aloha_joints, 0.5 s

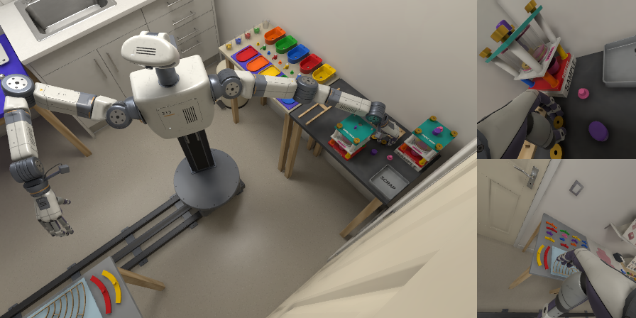R joints 41 123 -40 119 109 -46 8, 390 -487 280, 0 0 -100, 100 0 0, 96, tips 15 -12 123, 21 106 124, 4 106 125, -13 107 122, -28 104 102. L joints 21 70 -7 32 59 -46 14, 377 887 17, 0 0 -100, -47 -88 0, 19, tips 15 -28 124, 24 -62 125, 6 -62 125, -10 -40 63, -21 -39 56. Torso joints 663. Base. Camera 891 60 1276, -46 9 -88, 30 95 -6
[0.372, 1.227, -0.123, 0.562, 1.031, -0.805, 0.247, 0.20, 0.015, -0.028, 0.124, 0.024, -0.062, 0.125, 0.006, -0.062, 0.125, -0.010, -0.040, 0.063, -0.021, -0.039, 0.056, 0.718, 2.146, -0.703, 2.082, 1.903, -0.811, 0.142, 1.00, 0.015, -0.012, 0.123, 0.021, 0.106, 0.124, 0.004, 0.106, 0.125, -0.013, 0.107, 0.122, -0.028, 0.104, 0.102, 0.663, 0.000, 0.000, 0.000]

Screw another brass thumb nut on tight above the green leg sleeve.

[0.375, 1.222, -0.125, 0.554, 1.030, -0.799, 0.242, 0.05, 0.016, -0.036, 0.122, 0.023, -0.058, 0.124, 0.006, -0.057, 0.123, -0.010, -0.040, 0.059, -0.021, -0.039, 0.053, 0.717, 2.146, -0.711, 2.085, 1.899, -0.802, 0.143, 1.00, 0.015, -0.012, 0.123, 0.021, 0.106, 0.124, 0.004, 0.106, 0.125, -0.013, 0.107, 0.122, -0.028, 0.104, 0.102, 0.673, 0.000, 0.000, 0.000]
